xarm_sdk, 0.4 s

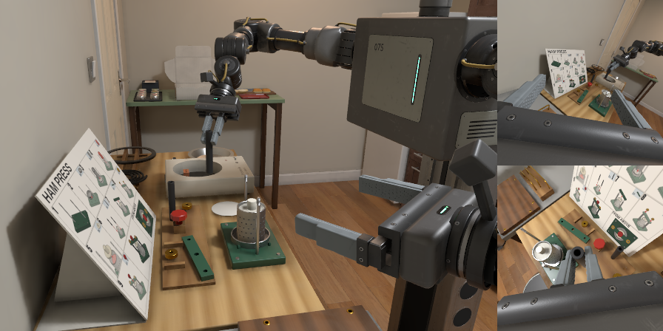R 511 -196 1081, 40 58 -71, 83 -56 0, 17. L 497 419 1179, 45 -89 -7, -89 -45 9, 110. Camera 715 763 1364, -29 -89 -34, -95 30 2
right.set_servo_cartesian([511.2, -196.1, 1080.8, 179.8, -44.6, 56.1])
right.set_gripper_position(130)
left.set_servo_cartesian([496.7, 418.5, 1178.5, 128.5, -83.6, -11.7])
left.set_gripper_position(850)

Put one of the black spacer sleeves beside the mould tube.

right.set_servo_cartesian([452.5, -141.9, 1120.8, 180.0, -44.8, 74.1])
right.set_gripper_position(73)
left.set_servo_cartesian([496.7, 418.6, 1178.7, 128.7, -83.6, -11.8])
